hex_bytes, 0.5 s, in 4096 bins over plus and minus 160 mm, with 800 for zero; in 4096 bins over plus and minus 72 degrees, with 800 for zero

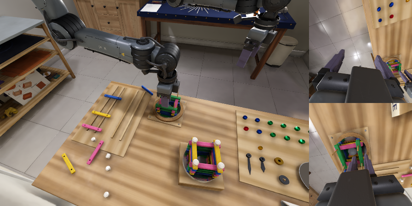R 33 456 395, 0 100 0, -32 0 -95, 23. L 364 336 515, 0 100 0, -71 0 -70, 94. Base. Camera 556, -3 76 65, 100 3 0

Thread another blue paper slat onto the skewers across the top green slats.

3237A46EE800800800C0E800800800800800800000800800800
